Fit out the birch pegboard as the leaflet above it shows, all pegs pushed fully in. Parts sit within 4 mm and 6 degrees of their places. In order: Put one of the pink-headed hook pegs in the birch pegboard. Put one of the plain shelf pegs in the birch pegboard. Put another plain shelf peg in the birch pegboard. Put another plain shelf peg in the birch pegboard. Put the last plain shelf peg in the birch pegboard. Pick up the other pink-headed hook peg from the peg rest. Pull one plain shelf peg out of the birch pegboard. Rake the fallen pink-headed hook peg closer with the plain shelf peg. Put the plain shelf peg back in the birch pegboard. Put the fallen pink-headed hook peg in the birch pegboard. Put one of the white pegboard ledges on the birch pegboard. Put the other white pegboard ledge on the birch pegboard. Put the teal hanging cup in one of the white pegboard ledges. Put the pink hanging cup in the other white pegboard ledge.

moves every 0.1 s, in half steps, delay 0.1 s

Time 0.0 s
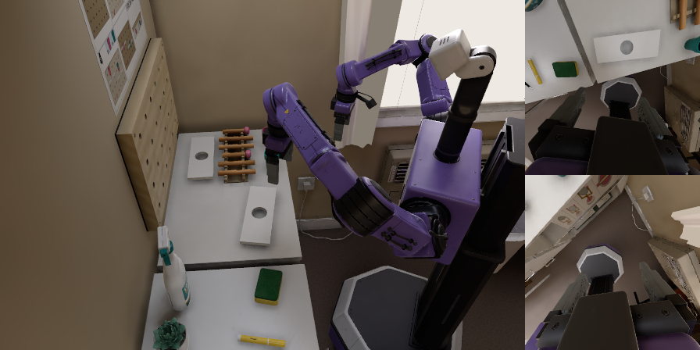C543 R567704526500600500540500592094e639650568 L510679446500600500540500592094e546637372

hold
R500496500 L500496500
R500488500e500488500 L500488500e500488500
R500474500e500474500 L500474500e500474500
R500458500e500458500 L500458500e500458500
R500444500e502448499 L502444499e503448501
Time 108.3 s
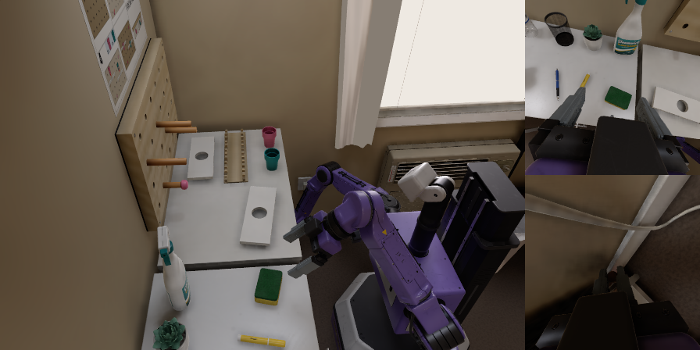C543 R526902596474577558559561446018e567781557 L513696386429571495494500600094e597717350

R526498492500514497500
R524500490500514497500
R524502490500514497500
R523502489499514496500
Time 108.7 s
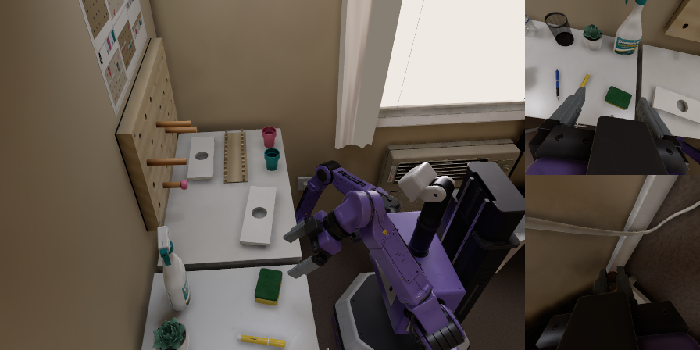C543 R529902595478577560555561443018e567780557 L513695386429571496494500600094e597717350

R524502490497514497500
R524504488497514497500
R524504488499514499500
R521502488499514499500
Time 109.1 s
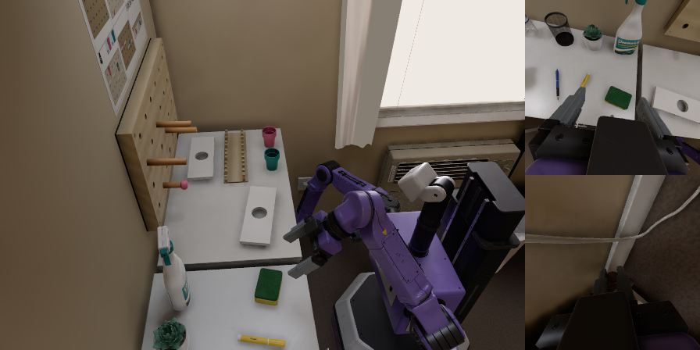C543 R533902594483577562550561438018e567780556 L513696386429571496494500600094e597717350

R520502489500512500500
hold
hold
R501500501500502500500
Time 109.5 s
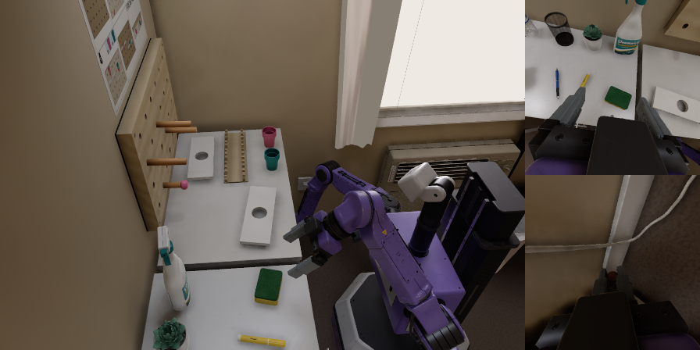C543 R536902592487577562546560435018e566779556 L513695386429571496494500600094e597717350

hold
R500500500
hold
hold
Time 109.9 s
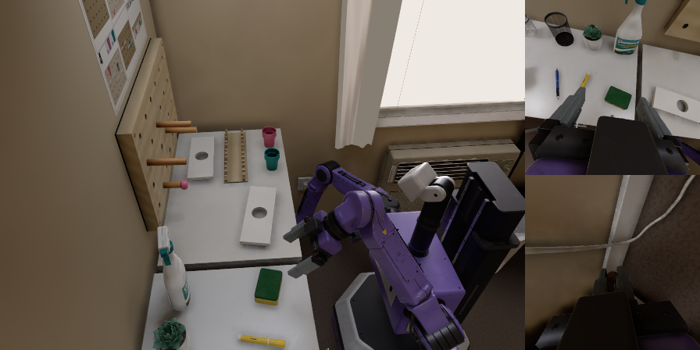C543 R536903592488577562546560435018e566780556 L513695386429571496494500600094e597717350

hold
R503500497497506503500
R506500494496512504500
R510500490493520507500
R514500486490528510500
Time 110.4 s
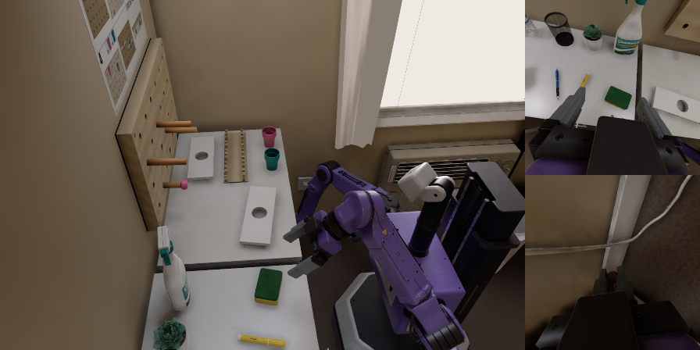C543 R536903592488578562543560433018e567779556 L513696386429571496494500600094e597717350

R519502482486534511500
R520502480484540513500
R519502479484542513500
R519502479484542513500
